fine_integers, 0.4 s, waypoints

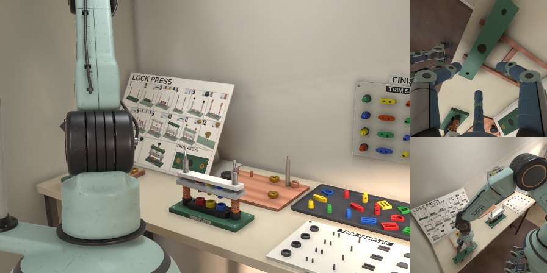R 413 282 85, -1 -1 -100, 96 -29 -1, 73, tips 0 -44 147, 39 23 146, -38 22 146. Base. Camera -826 -506 610, 89 33 -30, 34 -94 -3
41337,28200,8497,-25262,-18660,170,7305,0,-4436,14683,3889,2258,14647,-3838,2199,14634,0,0,0

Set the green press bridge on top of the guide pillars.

41956,32335,5310,-25151,-18622,124,7328,0,-4489,14600,3913,2277,14650,-3846,2190,14623,-44,23,-1
